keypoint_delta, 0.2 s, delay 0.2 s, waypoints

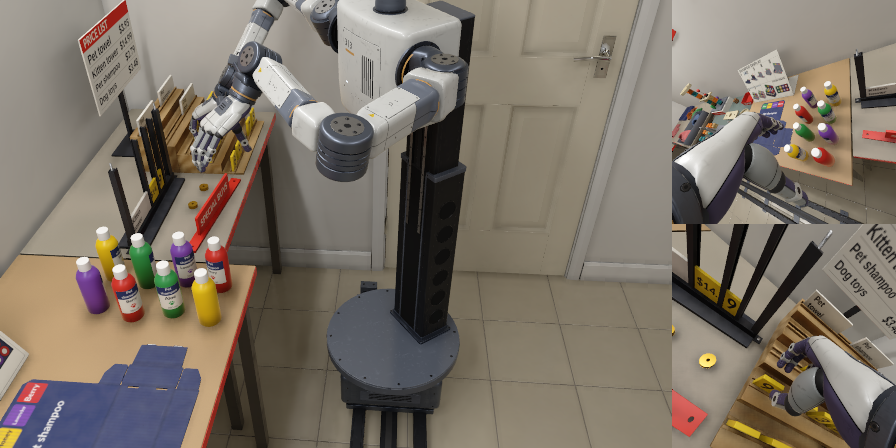R -424 958 1702, 0 100 0, -100 0 9, 35, tips 15 22 124, 24 72 125, 7 72 125, -9 41 66, -21 39 59. L -267 707 1180, 0 100 0, 86 0 52, 96, tips 15 12 123, 21 -106 124, 4 -106 125, -13 -107 122, -28 -104 102. Base. Camera 1855, -1 61 79, 100 2 0

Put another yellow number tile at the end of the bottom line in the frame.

R500504500491500501509500499t500504500i500495500m500495500r500500500l500500500 L500500501 B500500500
